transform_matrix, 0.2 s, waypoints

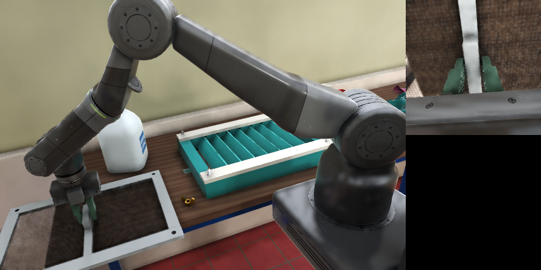R 363 573 26, 0 0 -100, 0 -100 0, 23. Base. Camera -301 420 533, 86 -25 -45, -33 -94 -9
matrix: 1.000 0.002 -0.003 0.363 0.002 -1.000 -0.001 0.573 -0.003 0.001 -1.000 0.026; gripper: 0.023
base: 0.000 0.000 0.000

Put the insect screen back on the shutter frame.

matrix: 1.000 0.002 -0.003 0.363 0.002 -1.000 -0.002 0.572 -0.003 0.002 -1.000 0.025; gripper: 0.000
